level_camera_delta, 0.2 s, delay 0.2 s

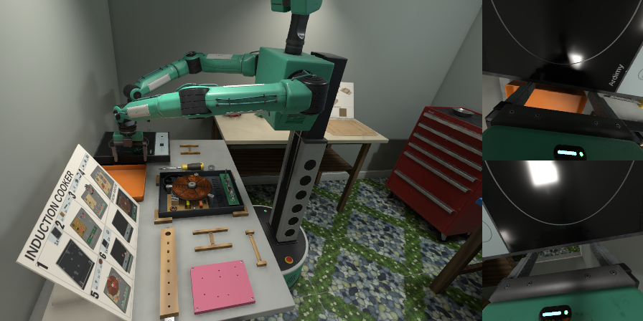R -484 607 1232, -1 100 3, -97 0 -25, 108. L -415 608 962, 1 100 -3, 97 0 25, 108. Base. Camera 661, 6 50 86, 99 -12 0

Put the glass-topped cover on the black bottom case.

R535425465498500500500 L531424486503500501500 B500500500
